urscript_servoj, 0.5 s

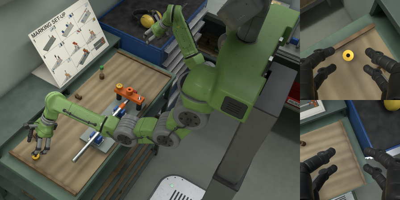R joints 20 -15 61 86 134 128 -136, 532 -363 246, 46 -17 -87, -34 -94 0, 52, tips 19 -34 146, 18 35 147, -18 34 146, -18 -34 146. L joints 11 20 28 52 128 99 -74, 641 402 94, 22 41 -89, 85 -53 -4, 55, tips 19 35 146, 18 -36 147, -18 -35 147, -18 35 146. Torso joints 816. Base. Camera -74 878 1315, 28 -60 -75, -86 -51 10
servoj([0.3514, -0.2578, 1.0633, 1.4969, 2.3443, 2.2315, -2.3686]) # right
rq_move(149) # right
set_thumb([0.019, -0.034, 0.146]) # right
set_index([0.018, 0.035, 0.147]) # right
set_middle([-0.018, 0.034, 0.146]) # right
set_ring([-0.018, -0.034, 0.146]) # right
servoj([0.1975, 0.3544, 0.4897, 0.9049, 2.2388, 1.7277, -1.2977]) # left
rq_move(144) # left
set_thumb([0.019, 0.035, 0.146]) # left
set_index([0.018, -0.036, 0.147]) # left
set_middle([-0.018, -0.035, 0.147]) # left
set_ring([-0.018, 0.035, 0.146]) # left
set_torso([0.816])
set_base([0.000, 0.000, 0.0000])

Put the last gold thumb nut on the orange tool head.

servoj([0.3507, -0.2587, 1.0642, 1.4972, 2.3426, 2.2322, -2.3687]) # right
servoj([0.2332, 0.4053, 0.4053, 0.8667, 2.2799, 1.5842, -1.1748]) # left
rq_move(145) # left
set_middle([-0.018, -0.036, 0.147]) # left
set_ring([-0.018, 0.036, 0.146]) # left
